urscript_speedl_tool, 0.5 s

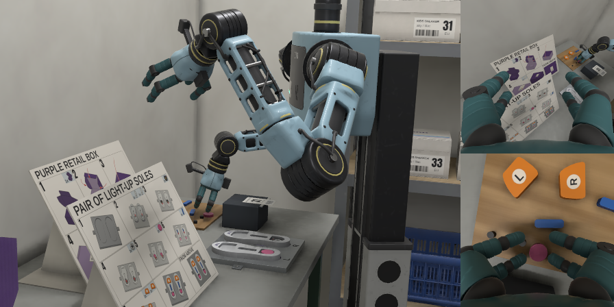R -73 566 1962, -32 95 2, 4 0 100, 30, tips 18 -23 109, 19 23 109, -19 23 109, -19 -23 109. L -118 138 1379, -48 57 66, 81 0 59, 85, tips 19 51 131, 19 -51 131, -19 -51 131, -19 51 131. Base. Camera 592, 1 19 98, 100 -3 0

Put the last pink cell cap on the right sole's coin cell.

speedl(in_tool([-0.008, 0.004, 0.026, 0.00, 0.00, 0.00]), a=5) # right
rq_move(208) # right
set_thumb([0.000, 0.010, 0.000]) # right
set_index([0.000, -0.010, 0.000]) # right
set_middle([0.000, -0.010, 0.000]) # right
set_ring([0.000, 0.010, 0.000]) # right
speedl(in_tool([0.000, 0.000, 0.000, 0.00, 0.00, 0.00]), a=5) # left
rq_move(59) # left
set_thumb([0.000, 0.000, 0.000]) # left
set_index([0.000, 0.000, 0.000]) # left
set_middle([0.000, 0.000, 0.000]) # left
set_ring([0.000, 0.000, 0.000]) # left
set_base([0.000, 0.000, 0.000])
